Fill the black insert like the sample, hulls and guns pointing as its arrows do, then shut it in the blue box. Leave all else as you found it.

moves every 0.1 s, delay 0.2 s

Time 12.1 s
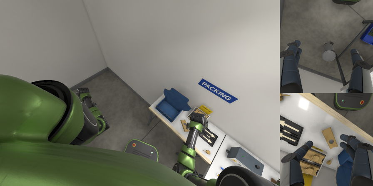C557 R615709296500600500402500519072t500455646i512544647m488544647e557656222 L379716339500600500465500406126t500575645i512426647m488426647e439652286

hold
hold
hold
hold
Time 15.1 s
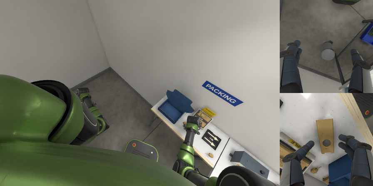C557 R617731303500600500401500489064t500459646i512540647m488540647e557656228 L378715340500600500465500406126t500575645i512426647m488426647e436652288

R500511499t500505500i500495500m500495500
Rt500505500i500495500m500495500
Rt500505500i500495500m500495500
Rt500506500i500494500m500494500
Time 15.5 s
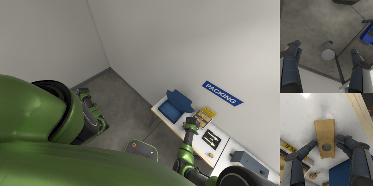C557 R617736303500600500401500489052t500465646i512534647m488534647e558656229 L378715340500600500465500406126t500575645i512426647m488426647e436652288

Rt500506500i500494500m500494500
Rt500501500i500499500m500499500
Rt500504499i500497499m500497499
Rt500508497i500495498m500495498
Rt500510497i500493498m500493498
Rm500493498
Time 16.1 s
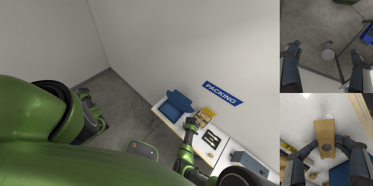C557 R617736303500600500401500489044t500469646i512530647m488530647e558656229 L378715340500600500465500406126t500575645i512426647m488426647e436652288

Ri500492498m500492498
hold
hold
R501489499
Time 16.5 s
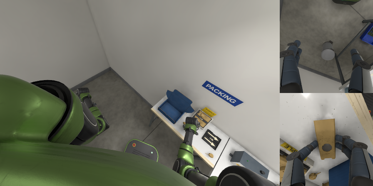C557 R617736303500600500401500489043t500470645i512530646m488530646e558656229 L378715340500600500465500406126t500575645i512426647m488426647e436652288

R502479498500502500500
R504477493500514502500
R507483487499527505500
R509490482498539507500
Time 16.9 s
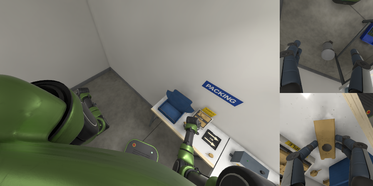C557 R617732303500600500400500491043t500470645i512530646m488530646e558656228 L378715340500600500465500406126t500575645i512426647m488426647e436652288

R511494480497545508500
R511497479497547509500
R512497478497548509500
R512497478497548508500
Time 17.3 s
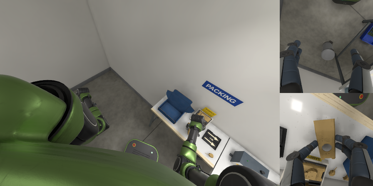C557 R620728297492600500407492536043t500470645i512530646m488530646e560656232 L378715340500600500465500406126t500575645i512426647m488426647e436652288

R511497478497548508500
R511496478497548508500
R511496478498547508500
R512497477501547506500
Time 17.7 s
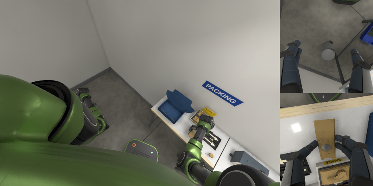C557 R624727290483598505444486582043t500470645i512530646m488530646e566655237 L378715340500600500465500406126t500575645i512426647m488426647e436652288

R513497477505547503500
R514497478508546500500
R515498479510546498500
R517498483510547498500
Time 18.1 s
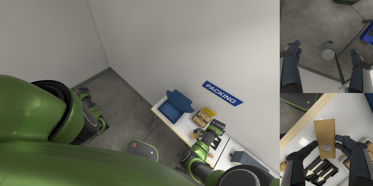C557 R628726282483597518499481598043t500470645i512530646m488530646e570654238 L377715340500600500465500406126t500575645i512426647m488426647e435652288

R519499485510547500500
R521499489509547503500
R522500491508547505500
R523500493507547508500
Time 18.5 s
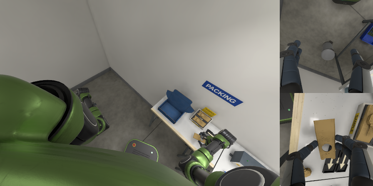C557 R635726278500594535551470581043t500470645i512529646m488530646e568655233 L378715340500600500465500406126t500575645i512426647m488426647e436652288

R523499495506547511500
R523499497505546515500
R522499498504545518500
R521498499502544521500
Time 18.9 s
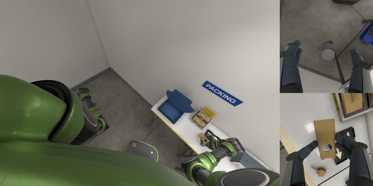C557 R643726276512591539589472537043t500470645i512529646m488530646e571655232 L378715340500600500465500406126t500575645i512426647m488426647e436652288

R519497499501542524500
R516497500500541526500
R514497501499540526500
R515497503499542521500
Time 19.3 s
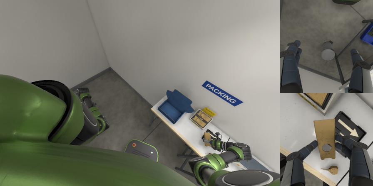C557 R650725276508593536599497485043t500470645i512529646m488530646e580653233 L378715340500600500465500406126t500575645i512426647m488426647e435652288

R517498505499545515500
R519499506498547510500
R520499506498548508500
R520499506498548508500
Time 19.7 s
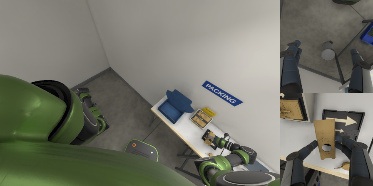C557 R655725277503595532576518438043t500470645i512529646m488530646e586651233 L377715340500600500465500406126t500575645i512426647m488426647e435652288

R521499507498549508500
R521499507497549508500
R521499507497548507500
R521499507497548507500
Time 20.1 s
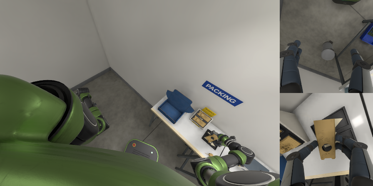C557 R663725280510596525527521406043t500470645i512529646m488530646e582652232 L378715340500600500465500406126t500575645i512426647m488426647e436652288

R521500507498548507500
R518505506498548507500
R514509505498546507500
R508512503498539506500
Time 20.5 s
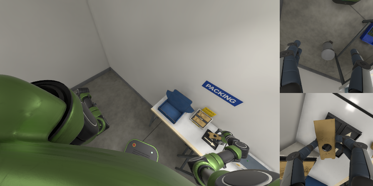C557 R671725282511598514469517407043t500470645i512529646m488530646e579653233 L378715340500600500465500406126t500575645i512426647m488426647e435652288

R504511502498531504500
R501508500499519502500
hold
hold
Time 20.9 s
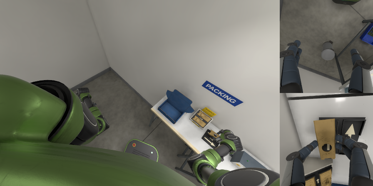C557 R674729283509599507430511430043t500470645i512529646m488530646e579653235 L377715340500600500465500406126t500575645i512426647m488426647e435652288

hold
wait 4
R499499499500501500500
hold
hold
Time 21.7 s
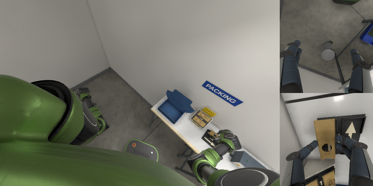C557 R674730283509599507427511433043t500470645i512529646m488530646e579653236 L378715340500600500465500406126t500575645i512426647m488426647e435652288

R499500499
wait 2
R499501499
R498503499
R498505499
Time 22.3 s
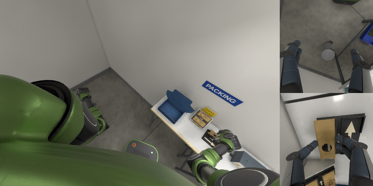C557 R673730283509599507426511433043t500470645i512529646m488530646e578653236 L378715340500600500465500406126t500575645i512426647m488426647e435652288

R498506499501500499500
R499507499
R498508499
R497505499
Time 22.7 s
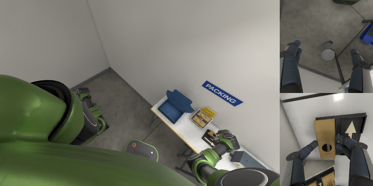C557 R673731283510599507426512433043t500470645i512529646m488530646e578653236 L378715340500600500465500406126t500575645i512426647m488426647e435652288

R496503499
R496503500499500502500
R498504500497500504500
R501505501495500508500
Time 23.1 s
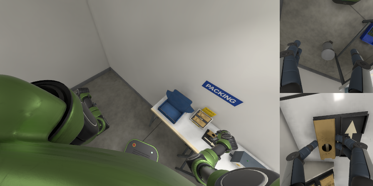C557 R672733283510599507426512433043t500470645i512529646m488529646e578653235 L377715340500600500465500406126t500575645i512426647m488426647e435652288

R503505501493500510500
R503503500495500508500
hold
hold
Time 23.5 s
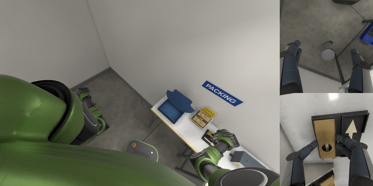C557 R672735283501600501426501433043t500470645i512529646m488529646e583652238 L378715340500600500465500406126t500575645i512426647m488426647e436652288

hold
Rt500507499i500495499m500495499 L515495499504503499500t500496500i500504500m500504500
R500499499t500502500i500498500m500498500 L533490499508506499500t500488500i500512500m500512500
Rt500499500i500501500m500501500 L553485499513509498500t500488500i500512500m500512500
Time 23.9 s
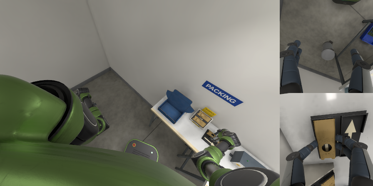C557 R672735283499600500426499433043t500470645i512529646m488529646e585651239 L378715340500600500465500406126t500575645i512426647m488426647e436652288

R501497499t500498500i500502500m500502500 L565481499516510498500t500489500i500511500m500511500
R501491499t500498500i500503500m500503500 L572479499518510496500t500489500i500511500m500511500
R498483500500499500500t500498500 L574478500518510495500t500489500i500511500m500511500
R488474503499494499500 L574478500517509493500t500489500i500511500m500511500
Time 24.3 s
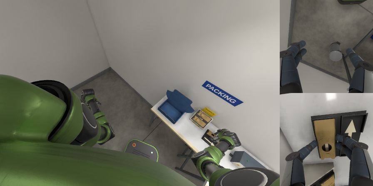C557 R672735283499600500426499433047t500468645i512531646m488531646e585651239 L396710341503599515455515412104t500561646i512440647m488440647e445655276

R475468508498488497500 L573479501515509491500t500489500i500511500m500511500
R457467514497478495500t500499500 L573479501514508490500t500489500i500511500m500511500
R442469519496470492500 L573480501513507489500t500489500i500511500m500511500
R433472522496465491500 L573479501512506488500t500489500i500512500m500512500
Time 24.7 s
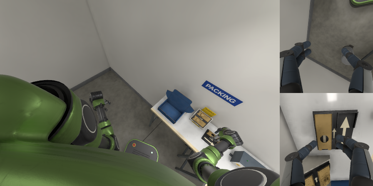C557 R667726285501600498432499427049t500466645i512533646m488533646e579652238 L422702342512593533448535422078t500548646i512453647m488453647e455656259

R429475524497463490500 L574479501510506487500t500489500i500512500m500512500
R429478526498462490500 L574479501509507487500t500496500i500503500m500503500
R428482527499461489500 L574479501508507487500t500492498i500506499m500506499
R428487528500461489500 L574479501507507488500t500496500i500504500m500504500
